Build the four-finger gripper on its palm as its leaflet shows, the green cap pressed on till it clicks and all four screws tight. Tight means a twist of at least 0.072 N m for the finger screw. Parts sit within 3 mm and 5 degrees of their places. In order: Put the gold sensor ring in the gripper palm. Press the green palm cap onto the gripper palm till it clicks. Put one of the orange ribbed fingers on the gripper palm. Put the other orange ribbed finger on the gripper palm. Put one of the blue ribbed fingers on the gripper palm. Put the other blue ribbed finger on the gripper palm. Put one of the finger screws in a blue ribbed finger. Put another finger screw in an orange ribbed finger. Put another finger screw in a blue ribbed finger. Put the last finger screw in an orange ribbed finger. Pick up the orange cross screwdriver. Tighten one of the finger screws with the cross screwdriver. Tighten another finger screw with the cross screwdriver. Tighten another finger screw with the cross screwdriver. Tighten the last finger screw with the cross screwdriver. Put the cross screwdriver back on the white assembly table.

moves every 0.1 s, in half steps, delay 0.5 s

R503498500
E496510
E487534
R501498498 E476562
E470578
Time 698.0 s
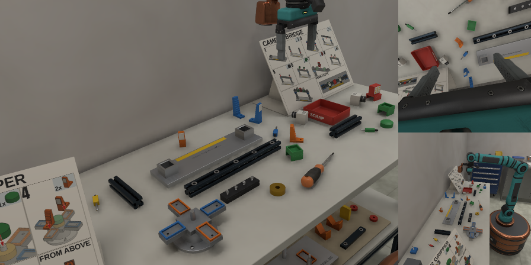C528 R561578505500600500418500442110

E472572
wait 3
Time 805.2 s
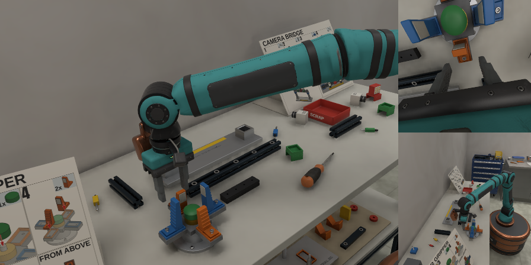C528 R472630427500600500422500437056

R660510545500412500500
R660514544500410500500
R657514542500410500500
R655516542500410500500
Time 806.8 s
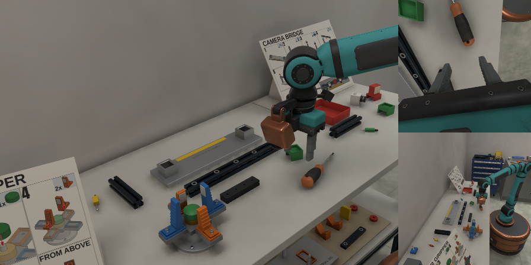C528 R556631452499600500571500430056

hold
hold
hold
hold
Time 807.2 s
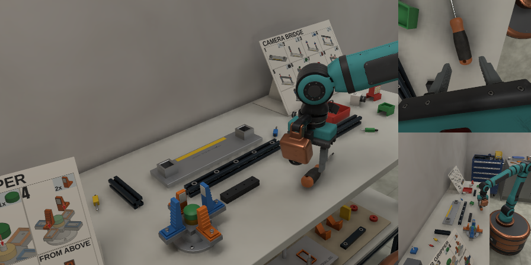C528 R560641453500600500578500438056

R502498499
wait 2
R502520499500500500495
R502542499
R502558499500498500495
R502560499500498500495
R502550499
R502538499
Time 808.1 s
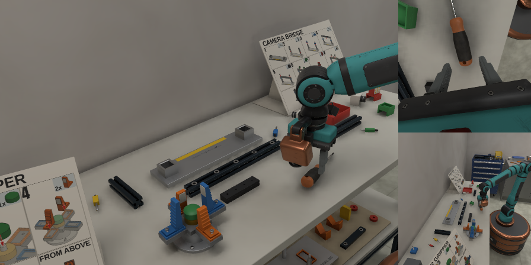C528 R560642453500600500578500438055

R502522499
hold
hold
R502498499500500500495
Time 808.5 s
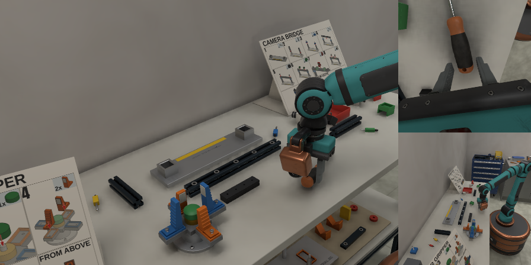C528 R560651453500600500579500438046

R502498499
R502498499500500500495
hold
R503498500500500500495
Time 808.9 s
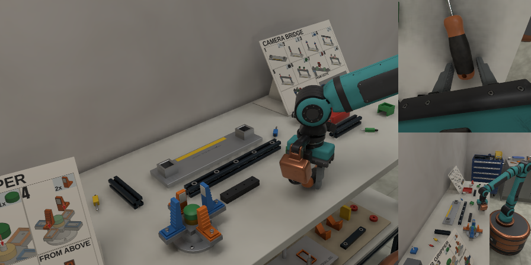C528 R560654453500600500579500438046

hold
R503498500500500500495
hold
R502498499500500500495
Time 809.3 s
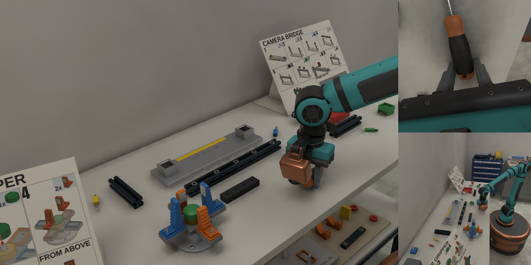C528 R560654453500600500579500438036

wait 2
R502456499489500509500
R502416499479500519500
R503384500467500529500
R504376502459500535500
R506378505450500539500
R510380510445500543500
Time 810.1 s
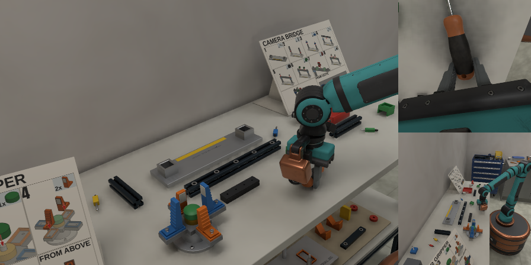C528 R560653453500600499579499439033

R514384517440500547500
R518390524439500548500
R523398530438500551500
R527410535437500552500
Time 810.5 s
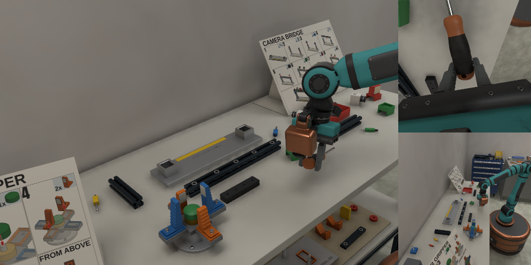C528 R560635453484596479579500438033

R531424539437500549500
R533438543439500548500
R535452544442500546500
R536466543445500543500
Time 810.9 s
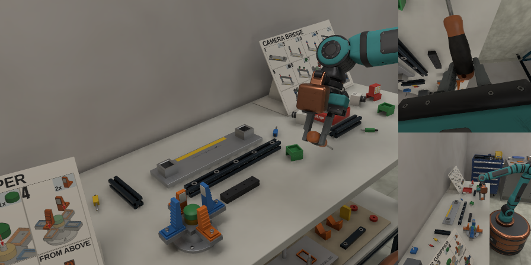C528 R563618456462578450579500438033

R534480540451500538500
R530492535459500532500
R520496522473500521500
R511498511
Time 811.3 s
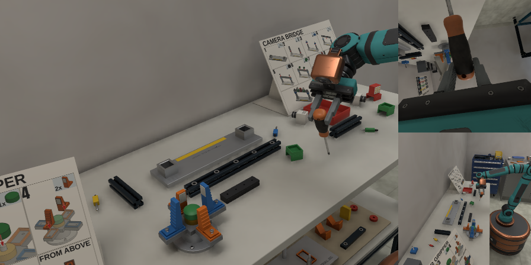C528 R568608463445545430579500438033

R507498502494498505500
hold
hold
hold
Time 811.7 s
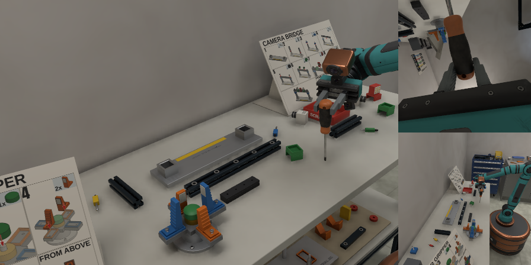C528 R572606469439517423578500438033

hold
hold
R500498497
hold
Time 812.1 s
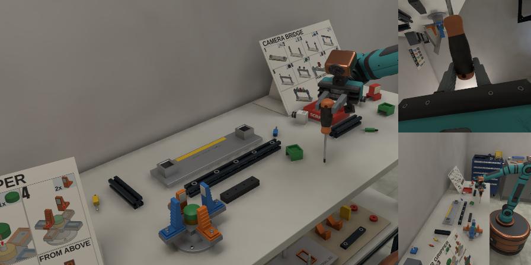C528 R573606469439514422579500438033

hold
R499506498500500500508
R497514500
R498522501
R501522502
R503518500
R502512499502500499500
R500512500511500491500
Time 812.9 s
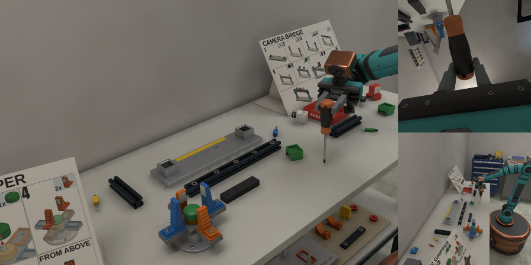C528 R572607469439514422579500438033

R501512502521500484500
R504510502528500478500
R506510501532500475500
R504510502533500474500
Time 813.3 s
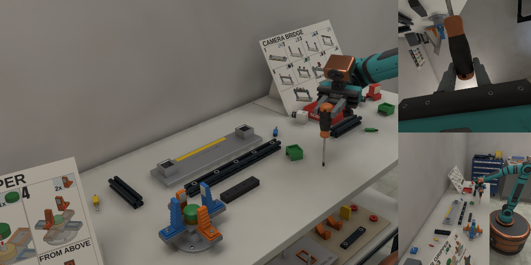C528 R572609469439513422579500439033

R504510502534500476500
R505508504534500476500
R505508504536502475500
R505508504536502475500
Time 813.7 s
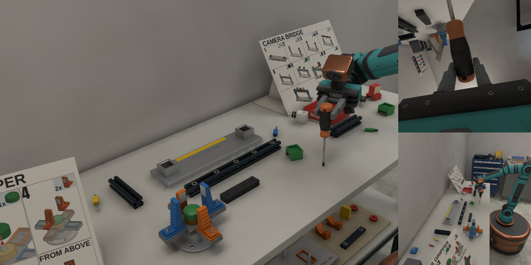C528 R573611470441528424579500439034

R505508504534500476500
R505508504534500476500
R505508504534500476500
R505508504534500476500
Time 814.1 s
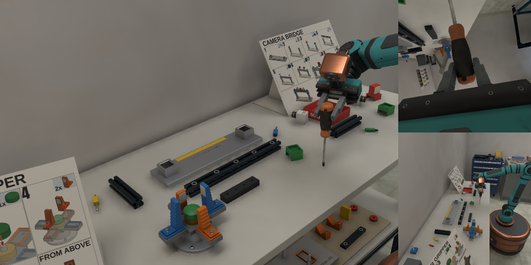C528 R573612470447550432579499439033

R505508504533500474500
R505510504533500474500
R505510504533500474500
R506510505534500476500
